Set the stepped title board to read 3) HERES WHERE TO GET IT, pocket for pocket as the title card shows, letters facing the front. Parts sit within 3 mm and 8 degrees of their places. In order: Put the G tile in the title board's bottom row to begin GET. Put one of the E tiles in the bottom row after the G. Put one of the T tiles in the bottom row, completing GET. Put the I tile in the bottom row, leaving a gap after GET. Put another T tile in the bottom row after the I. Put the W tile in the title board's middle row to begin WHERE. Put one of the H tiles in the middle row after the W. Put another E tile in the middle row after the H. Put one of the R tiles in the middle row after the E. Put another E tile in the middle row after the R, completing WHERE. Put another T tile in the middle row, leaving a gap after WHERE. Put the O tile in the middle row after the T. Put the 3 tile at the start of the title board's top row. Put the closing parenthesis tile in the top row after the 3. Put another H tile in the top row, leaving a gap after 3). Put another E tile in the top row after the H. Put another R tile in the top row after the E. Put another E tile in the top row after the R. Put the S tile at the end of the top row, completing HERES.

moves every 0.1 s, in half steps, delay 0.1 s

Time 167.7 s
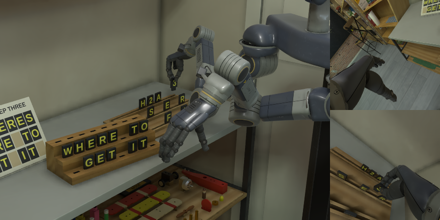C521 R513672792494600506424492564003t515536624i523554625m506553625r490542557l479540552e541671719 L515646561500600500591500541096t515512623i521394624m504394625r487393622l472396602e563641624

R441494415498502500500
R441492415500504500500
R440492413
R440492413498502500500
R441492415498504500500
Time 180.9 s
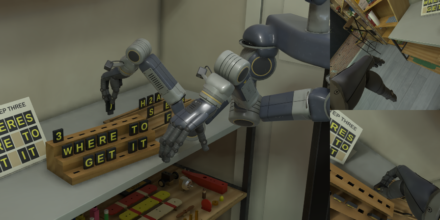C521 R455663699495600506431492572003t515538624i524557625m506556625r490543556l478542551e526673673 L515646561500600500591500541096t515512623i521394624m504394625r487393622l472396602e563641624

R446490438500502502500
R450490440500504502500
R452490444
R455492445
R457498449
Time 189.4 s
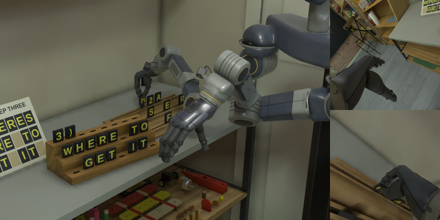C521 R482689792494600505423492564003t515537624i524554626m506555625r490540561l479539556e537673712 L515646561500600500591500541096t515512623i521394624m504394625r487393622l472396602e563641624

R479456434i498490496r500500497l500500498
R473468415
R470476405500502500500
R469478403498504500500t502517494r499501498l500501499
R470480405498504500500
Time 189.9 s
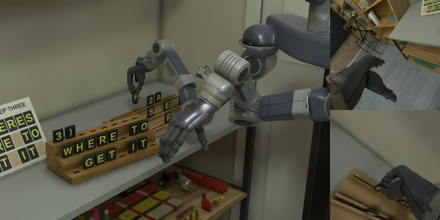C521 R475680771494600506424491564003t515536624i524553626m506555625r491540558l479539553e534675703 L515646561500600500591500541096t515512623i521394624m504394625r487393622l472396602e563641624

R470480405500504500500
R467480403500504500500r500501499l500501499
R467480403498506500500
R470480405498506500500
R470480405500504500500r500502499l500501499
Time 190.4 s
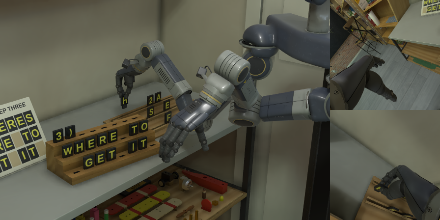C521 R465675745494600506427492568003t515536624i524553626m506555625r490541557l478541552e533678691 L515646561500600500591500541096t515512623i521394624m504394625r487393622l472396602e563641624

R469480403500504498500
R469480403500506498500
R470480405500504500500
R470480405500504500500
R469480403498506500500
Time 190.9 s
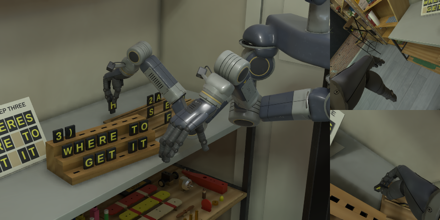C521 R456670718494600506431492572003t515536624i524553626m506555625r490543556l478542551e529677681 L515646561500600500591500541096t515512623i521394624m504394625r487393622l472396602e563641624

R467478403
R470480405500502500500
R472484407500502500500
R473492415
R477500428
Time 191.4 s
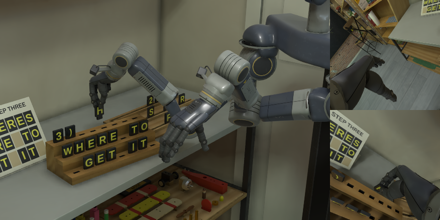C521 R447665692494600506433492574003t515536624i524553626m506555625r490543556l478542551e524671670 L515646561500600500591500541096t515512623i521394624m504394625r487393622l472396602e563641624

R486516455
R495526478
R501520492
hold
hold
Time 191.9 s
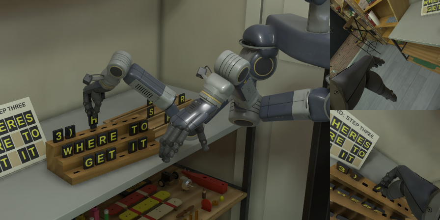C521 R443670683495600506433492574003t515536624i524553626m506555625r490543556l478542551e524671666 L515646561500600500591500541096t515512623i521394624m504394625r487393622l472396602e563641624

hold
R504500499500504500500
R502504500500508500500
R500504500500510500500
R500504500500508500500
R502506500500506500500
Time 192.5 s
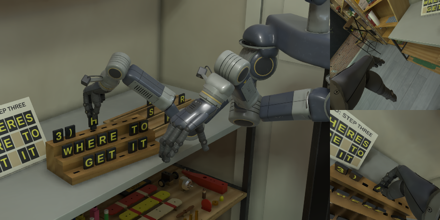C521 R443671683495600506437492577003t515536624i524553626m506555625r490543556l478542551e524670666 L515646561500600500591500541096t515512623i521394624m504394625r487393622l472396602e563641624

R504508499
R504508499
R502506500
R502506500
R504508499
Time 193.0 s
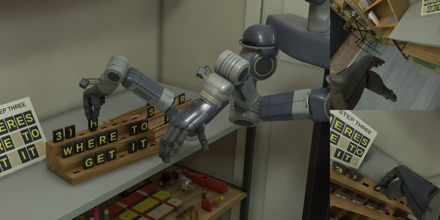C521 R443673684495600506439492579003t515536624i524553626m506555625r490543556l478542551e525671666 L515646561500600500591500541096t515512623i521394624m504394625r487393622l472396602e563641624

R504508498
R502506498
R502504500
hold
Rt504517494m500493497
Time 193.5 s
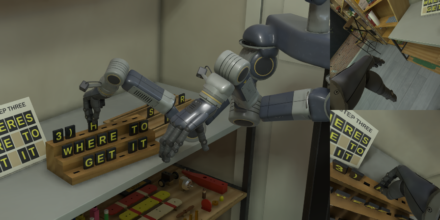C521 R443675684495600506439492579003t515536624i524553626m506555625r490543556l478542551e526672666 L515646561500600500591500541096t515512623i521394624m504394625r487393622l472396602e563641624

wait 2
R504502498t501509497i499495498m500497498
Rt499500500i499500500m499500500
R502500500t500498500i500501500m500501500
R502498500t500497500i500503500m500503500
Rt500497500i500504500m500504500
R504492498t500493500i500511500m500507500r500499502l500499501
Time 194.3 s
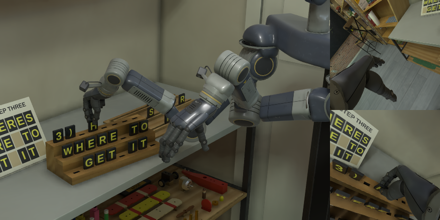C521 R443676684495600506439493579008t515534624i524556626m506558625r490543556l478542551e526672666 L515646561500600500591500541096t515512623i521394624m504394625r487393622l472396602e563641624

R504480498t500495500i500509500m500506500r500497503l501497503
R504466501t500497500r500498506l500499504
R512460519500498502500i500501500r500499504l500499503
R525462537r500500503l501500506
R540478561500496500500r500500502
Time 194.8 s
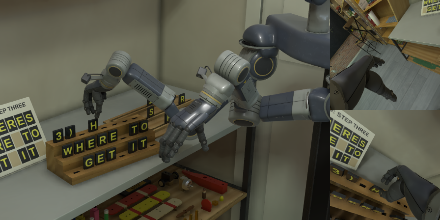C521 R445669686494600506438492578021t515528624i524565626m506564625r490541561l478540555e524670666 L515646561500600500591500541096t515512623i521394624m504394625r487393622l472396602e563641624

R553496580500494500500r500500502
R558508589500494500500r500500502
R558512591502494500500r500500502
R558514589502494500500r500500502
R558514589500494500500r500500502
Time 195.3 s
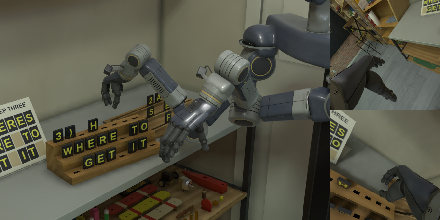C521 R459669709494600506434491575021t515528624i524565626m506564625r490540564l479539559e530677675 L515646561500600500591500541096t515512623i521394624m504394625r487393622l472396602e563641624

R558514589500494500500
R558516589500494500500
R558516591500494500500
R560514591500494500500
R560514589500494500500
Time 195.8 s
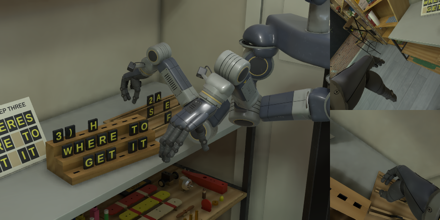C521 R475674735494600505430492571021t515528624i524565626m506564625r490540566l479539559e537683684 L515646561500600500591500541096t515512623i521394624m504394625r487393622l472396602e563641624

R558516589502496500500
R558516589502496500500
R558514589500494500500
R558514589500494500500
R558516591500494500500
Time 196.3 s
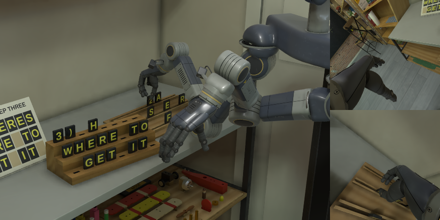C521 R490679760494600505426492566021t515528624i524565626m506564625r490540566l479539559e541683693 L515646561500600500591500541096t515512623i521394624m504394625r487393622l472396602e563641624

R558516589
R558518587500496502500
R550520578
R545522567502500500500
R530528545
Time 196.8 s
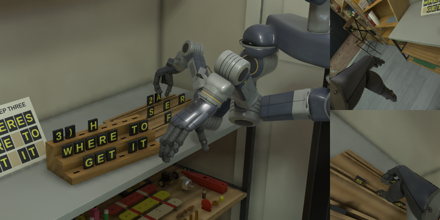C521 R505685784493600504423492563021t515528624i524565626m506564625r490540566l479539559e542680706 L515646561500600500591500541096t515512623i521394624m504394625r487393622l472396602e563641624

R517532522
R509520507
hold
R502498500
hold
R502500500t500504500i500494500m500496500
R502514500t500505500
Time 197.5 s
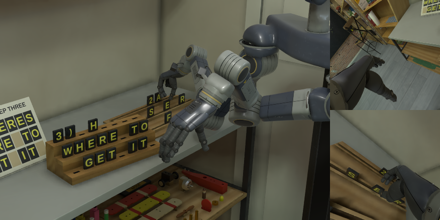C521 R508690789494600505423492564021t515528624i524565626m506564625r490540566l479539559e544680708 L515646561500600500591500541096t515512623i521394624m504394625r487393622l472396602e563641624

R502526500i500493499m500495500
R502524498t500505500i500493499m500495500
R502514498t500504500i500494500m500495500
Rt500504500m500495500
Rt501500500i499500500m500495500
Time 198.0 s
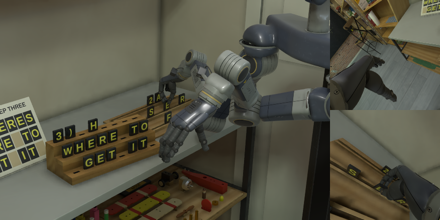C521 R508695789494600505423492564006t515535624i524555626m506557625r490540566l479539559e546682706 L515646561500600500591500541096t515512623i521394624m504394625r487393622l472396602e563641624

Rt501504499i499497499m500499499
Rt501511496i499494497m500497497r500500498l500500498
Rt502518494i498491497m500495497r500500497
Rt502518494m500493497l500500497
Ri498491497r500500497
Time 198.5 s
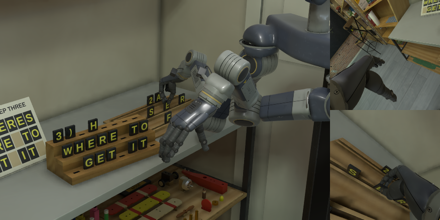C521 R508695789494600505423492564003t515536624i524554625m506556625r490540564l479540558e546682706 L515646561500600500591500541096t515512623i521394624m504394625r487393622l472396602e563641624

R504492499t502516494m499492496r500500497l501500498
R504476499i498490496l501501498
R502458498r500500497l501501498
R497442490
R491434477i498491496r499500497l500500498
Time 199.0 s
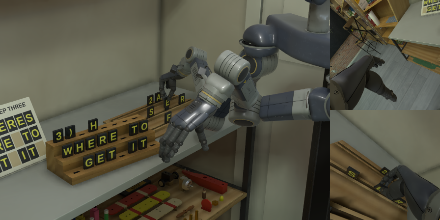C521 R508690789494600505423492564003t515537624i524554626m506555625r491540560l479540555e545681707 L515646561500600500591500541096t515512623i521394624m504394625r487393622l472396602e563641624

R476438453
R463448430m500493497r500501498l500500498
R455462419500502500500
R452474413498504500500
R452480411498504500500r499501499l500501499
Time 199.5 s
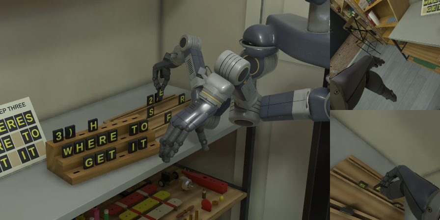C521 R500676775494600506424491564003t515537624i524554625m506556625r490541557l479540552e540679704 L515646561500600500591500541096t515512623i521394624m504394625r487393622l472396602e563641624

R454484411500504500500
R452482411500506500500
R452482411r500502499
R452484411498504500500
R452484411500506500500
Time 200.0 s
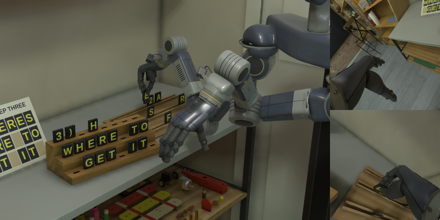C521 R486671750494600506427492568003t515537624i524553625m506556625r490542556l478541551e537682692 L515646561500600500591500541096t515512623i521394624m504394625r487393622l472396602e563641624

R452482409500506500500
R452482409
R452484411500504500500
R452482411500506500500
R452482411498504500500e477482475
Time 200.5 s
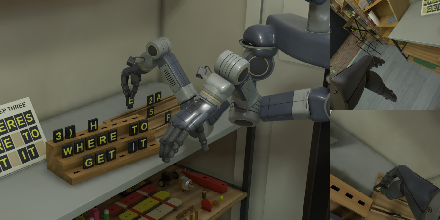C521 R471667725494600506430492571003t515537624i524553625m506556625r490543556l478541551e533680682 L515646561500600500591500541096t515512623i521394624m504394625r487393622l472396602e563641624

R452484411498504500500
R454486411500504500500
R454490413
R460500423
R467512436
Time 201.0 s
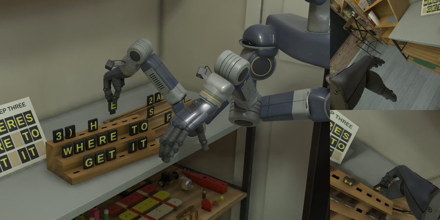C521 R457664701495600506433492574003t515537624i524553625m506556625r490543556l478541551e527675674 L515646561500600500591500541096t515512623i521394624m504394625r487393622l472396602e563641624

R481526460
R494534483
R501522496
hold
R502498500
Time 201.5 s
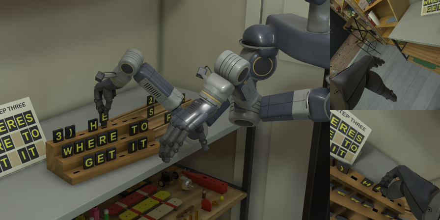C521 R452670691495600506433492574003t515537624i524553625m506556625r490543556l478541551e529676670 L515646561500600500591500541096t515512623i521394624m504394625r487393622l472396602e563641624

hold
R502498500500502500500
R502500500500506500500
R502504498500508500500
R502504498500508500500
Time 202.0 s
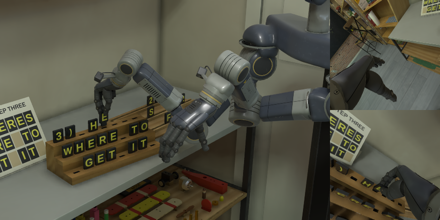C521 R452670691495600506435492576003t515537624i524553625m506556625r490543556l478541551e528675670 L515646561500600500591500541096t515512623i521394624m504394625r487393622l472396602e563641624

R502504500500508500500
R502506500
R504508499
R504508499
R502506498
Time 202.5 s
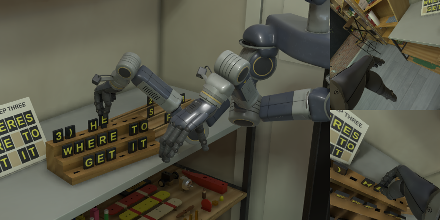C521 R452673691495600506439492579003t515537624i524553625m506556625r490543556l478541551e529676670 L515646561500600500591500541096t515512623i521394624m504394625r487393622l472396602e563641624

R502506498
R502508500
R502508500
R504506499
R504504498
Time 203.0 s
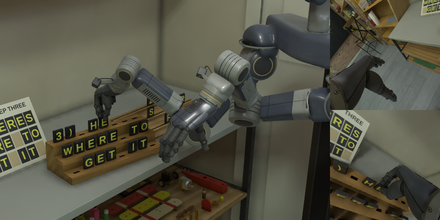C521 R452675691495600506439492579003t515537624i524554625m506556625r490543556l478541551e530677670 L515646561500600500591500541096t515512623i521394624m504394625r487393622l472396602e563641624

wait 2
R502502500t502512496i498494498m499494497
Rt501504499i499498499m500498499
Rt500499500i500501500m500501500
R502498500t500498500i500502500m500502500
Rt500497500i500503500m500503500
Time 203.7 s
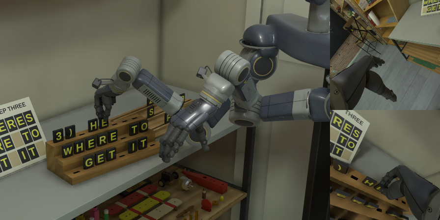C521 R452676691495600506439492579004t515536624i524554625m506556625r490543556l478541551e530677670 L515646561500600500591500541096t515512623i521394624m504394625r487393622l472396602e563641624

R502494500t500496500i500504500m500504500
R504482498t501493500i500509500m500507500r500498504l500500503
R506470501t501496500r500499503l500499503
R512462513r500498507l501498506
R522460529r500499504
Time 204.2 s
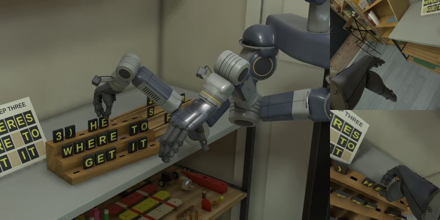C521 R452672691495600506439492579019t515529624i524563625m506563625r490542558l478541553e529676670 L515646561500600500591500541096t515512623i521394624m504394625r487393622l472396602e563641624

R537474554500498500500r500500504l500500503
R548490574500496500500r500500502l500500502
R553502584500494500500r500500502l500500502
R555508586500494500500
R555512586502494500500r500500502
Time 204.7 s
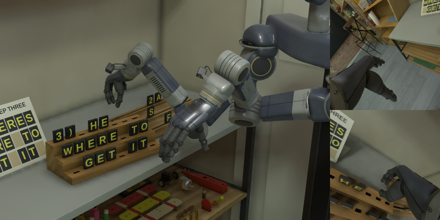C521 R462667708495600506436492577021t515529624i524565625m506565625r490541564l478540558e531678676 L515646561500600500591500541096t515512623i521394624m504394625r487393622l472396602e563641624

R555512586502494500500r500499501
R555512586500496500500r500499501
R555512586500496500500
R555514586500494500500
R555514586500494500500
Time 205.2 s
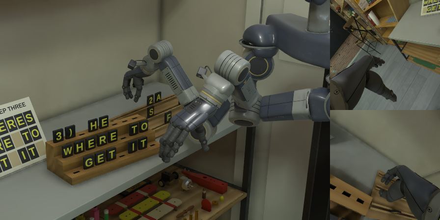C521 R477671732495600506432492573021t515529624i524565625m506565625r490540566l479540559e537683684 L515646561500600500591500541096t515512623i521394624m504394625r487393622l472396602e563641624

R555512586500496500500
R557512585502496500500
R555512586502494500500
R555512586500496500500
R555512586500496502500
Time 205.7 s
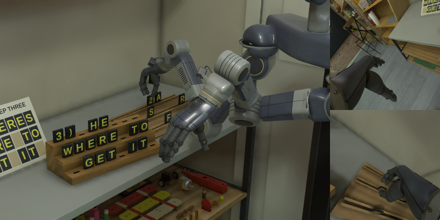C521 R492676756495600506428493569021t515529624i524565625m506565625r490540566l479540559e541683694 L515646561500600500591500541096t515512623i521394624m504394625r487393622l472396602e563641624

R555512584500494502500
R557512583500494500500
R555512586502496500500
R555512586502496500500
R555512584500496500500
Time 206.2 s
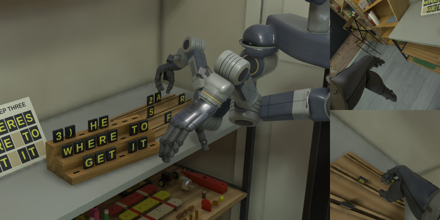C521 R507679780494600505425492566021t515529624i524565625m506565625r490540566l479540559e542680706 L515646561500600500591500541096t515512623i521394624m504394625r487393622l472396602e563641624

R555514582
R553516580502498502500
R547518570
R540520559
R527526539
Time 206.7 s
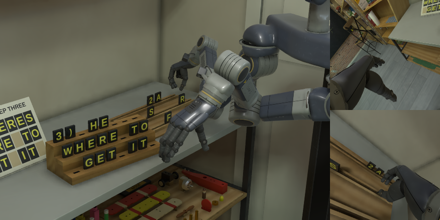C521 R521684803494600505423492563021t515529624i524565625m506565625r490540566l479540559e546673720 L515646561500600500591500541096t515512623i521394624m504394625r487393622l472396602e563641624

R515530520
R507520507
hold
hold
hold
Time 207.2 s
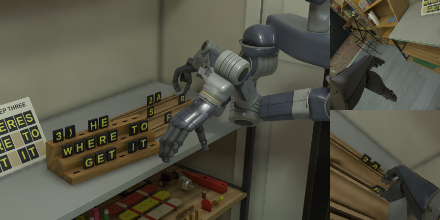C521 R524690809494600505423492564021t515529624i524565625m506565625r490540566l479540559e548672723 L515646561500600500591500541096t515512623i521394624m504394625r487393622l472396602e563641624

R504512499t500505500i500495500m500495500
R504526501
R504524501i500494500m500495500
R504514499t500504500i500494500m500495500
Rt500504500i500494500m500495500
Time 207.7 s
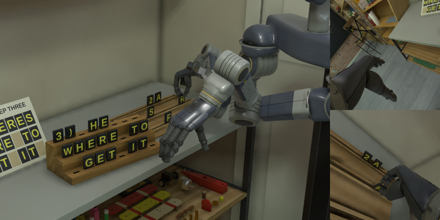C521 R525695809494600505423492564011t515534624i524559626m506560625r490540566l479540559e549674722 L515646561500600500591500541096t515512623i521394624m504394625r487393622l472396602e563641624

Ri500494500m500495500
Rt499500500i499494500m500495500
Rt500504499i499497499m500499499
Rt501512496i498495497m500497497r500500498l500500498
Rt502519493i498493496m499495496r500500497
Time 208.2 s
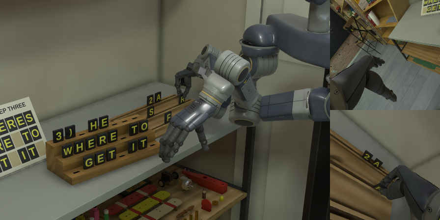C521 R525695809494600505423492564005t515534625i524553627m506555625r490540566l479540559e549674722 L515646561500600500591500541096t515512623i521394624m504394625r487393622l472396602e563641624

Rt502519493m499494497l501500497
R502492498i498491496m499492497r500500497
R502476498r500500497l501501498
R499458496l501501498
R494446485r500500497l500500498
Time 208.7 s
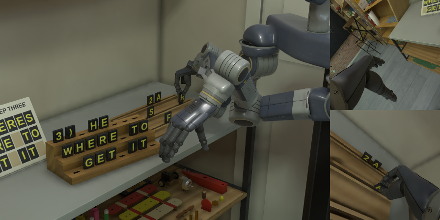C521 R524692809494600505423492564003t515537624i524555626m506555625r490540561l479540555e549674722 L515646561500600500591500541096t515512623i521394624m504394625r487393622l472396602e563641624

R484442468l500500498
R473452447
R463466430i498490496r500501498l500501498
R455474419
R452478413498502500500
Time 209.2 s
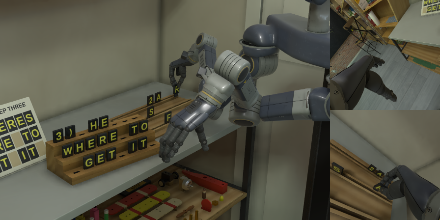C521 R517680796494600506423491564003t515537624i524554626m506555625r490540558l479541552e545674718 L515646561500600500591500541096t515512623i521394624m504394625r487393622l472396602e563641624

R452482411498504500500r499501499l500501499
R452482411498504500500
R452482409500504500500
R450482410500506500500r500501499
R450482410
